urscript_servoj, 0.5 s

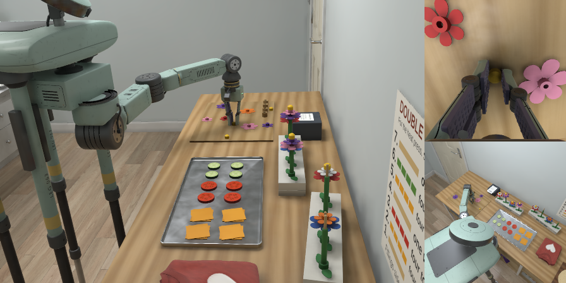R joints -103 93 88 51 89 93 136, 379 661 830, 0 0 -100, 100 9 0, 16. Torso joints 616. Base. Camera 1013 -916 1479, -39 83 -40, 92 40 -7
servoj([-1.7928, 1.6195, 1.5299, 0.8973, 1.5575, 1.6293, 2.3783])
rq_move(221)
set_torso([0.616])
set_base([0.000, 0.000, 0.0000])

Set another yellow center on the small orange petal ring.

servoj([-1.8973, 1.6615, 1.4910, 1.2597, 1.5090, 1.6708, 2.1151])
rq_move(236)
set_base([0.000, 0.000, -0.0001])
